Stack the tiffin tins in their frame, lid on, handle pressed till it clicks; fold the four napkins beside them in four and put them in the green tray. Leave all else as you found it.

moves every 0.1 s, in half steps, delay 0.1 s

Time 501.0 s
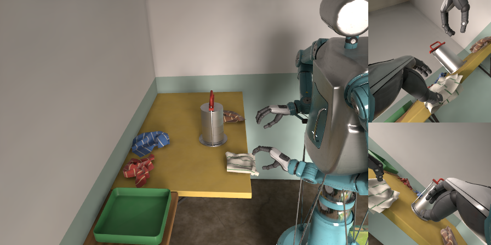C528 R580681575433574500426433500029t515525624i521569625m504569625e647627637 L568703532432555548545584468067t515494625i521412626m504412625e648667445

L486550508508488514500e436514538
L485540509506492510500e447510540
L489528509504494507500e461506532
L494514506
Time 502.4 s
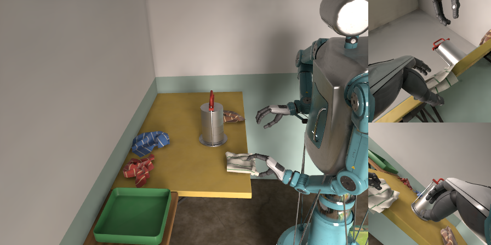C528 R580681575433574500426433500029t515525624i521569625m504569625e647627637 L562713536421541545536591479079t515500625i521406626m504406625e628670457

L471498515e470498513
L476498510t500498500i500501500m500501500e476498510
L479498508t500500499m500502500e478498506
L489494504t500497500i500503500m500505500e487500498
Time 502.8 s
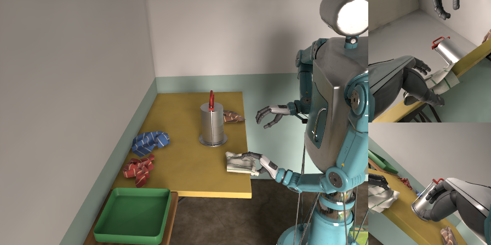C528 R580681575433574500426433500029t515525624i521569625m504569625e647627637 L555712539421540546535592480081t515501625i521405626m504405625e621670460

L498490501t500495500i500506500e497502488
L510488497i500509500m500505500e506502483
L516490495t500494500i500510500m500505500e509502481
L520492495i500503500m500505500
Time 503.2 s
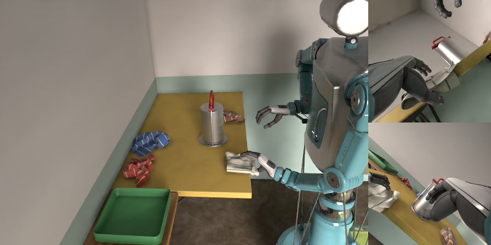C528 R580681575433574500426433500029t515525624i521569625m504569625e647627637 L554711539421540545535591480071t515497625i521411626m504410625e620670458

L523496496t500495500i500503500m500505500
L524496497i500504500m500505500
L520494498t500495500i500507500m500507500
L511492496t500490500i500509500
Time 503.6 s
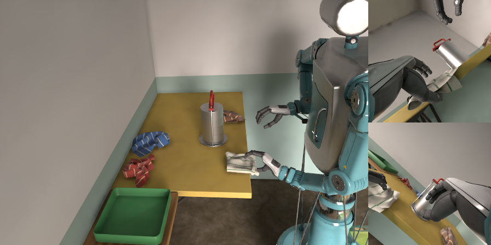C528 R580681575433574500426433500029t515525624i521569625m504569625e647627637 L559709538421540545535591480060t515492625i521417626m504416625e623671455

L502490496t500490500i500506500m500507500
L495490499t500490500i500506500m500510500
L488494500t500490500i500507500m500512500
L488498500t500490500i500507500m500506500
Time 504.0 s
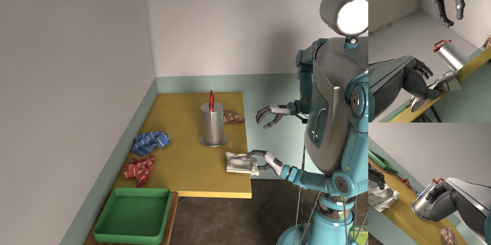C528 R580681575433574500426433500029t515525624i521569625m504569625e647627637 L560707538421541546535591480042t515482625i521425626m504425626e624671453

L493502500t500495500i500507500m500506500
L497504499t500495500i500507500m500506500
L502506499t500495500i500507500
L503508498t500494500i500507500m500506500
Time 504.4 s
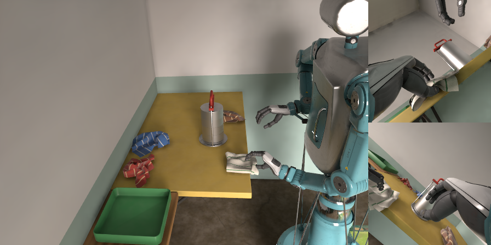C528 R580681575433574500426433500029t515525624i521569625m504569625e647627637 L558707537421540546535591480024t515474625i521434626m504434626e623671453

L503508498t500494499i500507499m500506499
L503508501t500494499i500507499m500506499
L503508501t500494500i500507500m500506500
L502504499t500496500i500505500
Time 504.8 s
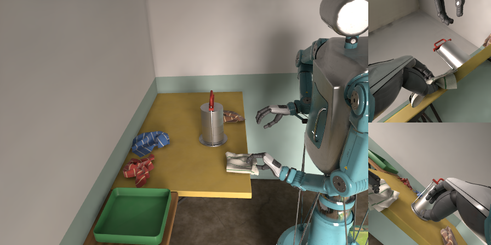C528 R580681575433574500426433500029t515525624i521569625m504569625e647627637 L559709537421540546535592480010t515467624i521443625m504442625e623671454

Lt500496500i500506500m500504500
Lt500495500i500507499m500505500
Lt500494500i500507498m500506500
Lt500493500i500504499m500506500
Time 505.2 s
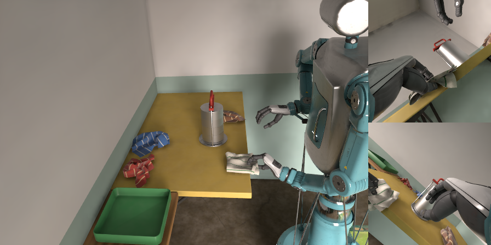C528 R580681575433574500426433500029t515525624i521569625m504569625e647627637 L559710537421540546535592480003t515464625i522447627m504446626e623671454

Lt500494499i499505499m500503499
Lt501488496i499509497m501505497
Lt501481494i498514495m501508496
Lt502478492i498516494m501509496
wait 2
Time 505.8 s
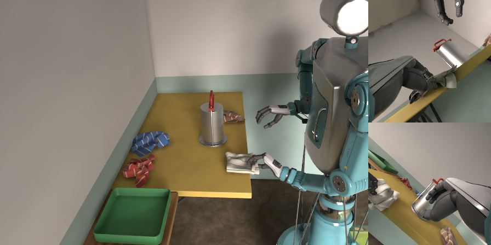C528 R580681575433574500426433500029t515525624i521569625m504569625e647627637 L559709537420540546535592480000t516463626i522448626m504448627e623671454

hold
Lt501478492m501509495
hold
Le481500495
Le467500492
Le463498492
Le462496495
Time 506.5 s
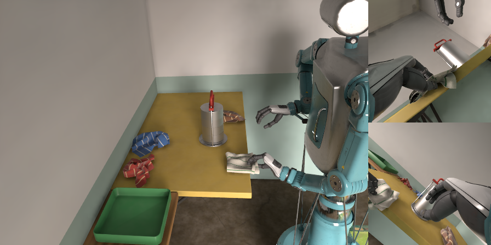C528 R580681575433574500426433500029t515525624i521569625m504569625e647627637 L559709537420540546535592481000t516463626i523448626m504448627e620671453

L500504500e465496495
L500500500e479498492
L499492498498500497500e493500483
L497486499496500493500e501500478
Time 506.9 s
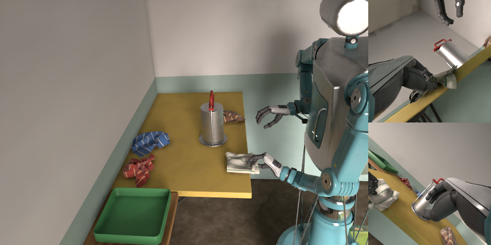C528 R580681575433574500426433500029t515525624i521569625m504569625e647627637 L559709537420540546535592480000t516463626i523448626m504448627e613670452

L497480499496500493500t501481493i497513495m500508496
L496476500497500495500t500486495i498510496m500506497
L494474501496500493500t500487496i498509497
L488466500494500490500
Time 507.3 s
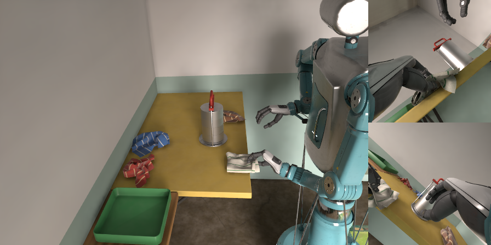C528 R580681575433574500426433500029t515525624i521569625m504569625e647627637 L559705537422545545539590478000t515463626i521449626m504448627e614670447

L483458499492500486500
L476454498491500485500m501505498
L472456500492500486500
L468456500492500486500
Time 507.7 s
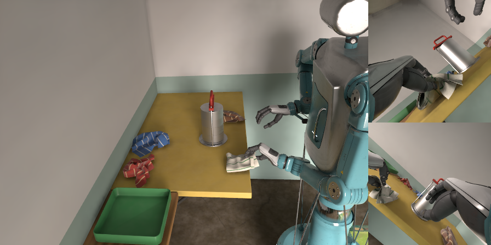C528 R580681575433574500426433500029t515525624i521569625m504569625e647627637 L556697537427555541547584473000t515464626i521449626m504448626e615670441

L465456500492500486500
L464454498492500486500
L462450495492500486500
L460448491492498486500e469494499
